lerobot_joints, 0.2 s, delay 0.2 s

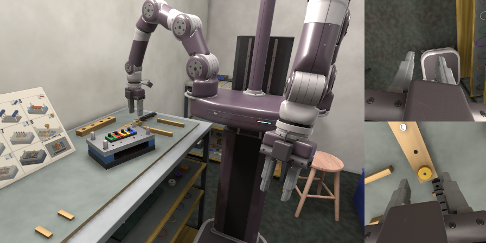R joints 98 28 28 100 0 24 -86, 12 -552 87, 0 1 -100, -22 -98 -1, 54. L joints -7 18 21 117 11 12 -22, 423 134 149, 21 -6 -98, -32 -95 -1, 36. Torso joints 784. Base. Camera 880 113 462, -84 -39 -36, -43 90 3
{"right_j1.pos": 97.7, "right_j2.pos": 28.5, "right_j3.pos": 27.9, "right_j4.pos": 100.1, "right_j5.pos": 0.4, "right_j6.pos": 23.9, "right_j7.pos": -85.6, "right_grip.pos": 57, "left_j1.pos": -7.1, "left_j2.pos": 17.9, "left_j3.pos": 21.0, "left_j4.pos": 116.9, "left_j5.pos": 10.7, "left_j6.pos": 11.8, "left_j7.pos": -21.6, "left_grip.pos": 39, "t1.pos": 783.7, "forward.pos": 0.0, "left.pos": 0.0, "turn_left.pos": 0.0}

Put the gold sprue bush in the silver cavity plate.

{"right_j1.pos": 97.7, "right_j2.pos": 30.0, "right_j3.pos": 28.6, "right_j4.pos": 99.2, "right_j5.pos": 0.5, "right_j6.pos": 22.6, "right_j7.pos": -85.6, "right_grip.pos": 57, "left_j1.pos": -7.1, "left_j2.pos": 18.0, "left_j3.pos": 21.0, "left_j4.pos": 116.9, "left_j5.pos": 10.6, "left_j6.pos": 11.8, "left_j7.pos": -21.4, "left_grip.pos": 39, "t1.pos": 783.6, "forward.pos": 0.0, "left.pos": 0.0, "turn_left.pos": 0.0}
